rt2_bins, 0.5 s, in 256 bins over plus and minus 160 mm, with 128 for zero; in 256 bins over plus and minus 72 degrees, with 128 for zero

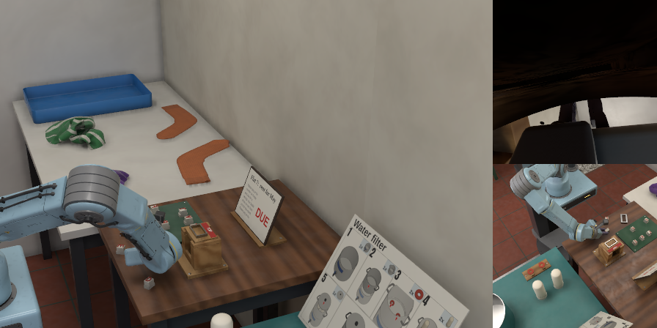R 492 16 17, 13 83 -55, -99 15 0, 15. Base. Camera 96 -1497 991, 36 83 -42, 91 -41 -1

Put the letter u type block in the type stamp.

0 140 121 207 106 100 142 237 128 128 128
